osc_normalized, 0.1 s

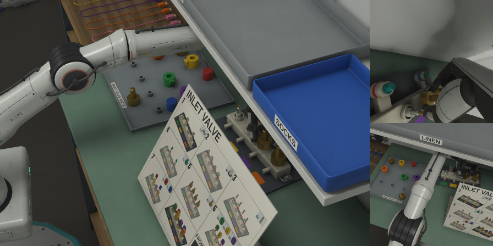R 823 -100 65, -26 -34 -90, 75 -66 3, 17, tips 20 39 176, 22 90 178, 10 64 89, -15 61 79, -31 59 72. Base. Camera 407 -1131 1130, 14 72 -68, 98 -22 -3

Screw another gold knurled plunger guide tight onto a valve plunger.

[0.000, 0.000, 0.000, 0.000, 0.000, 0.000, 0.79, -0.013, -0.050, 0.012, 0.000, 0.044, 0.012, 0.000, 0.000, 0.000, 0.000, -0.012, 0.000, 0.000, 0.000, 0.000, 0.000, 0.000, 0.000]
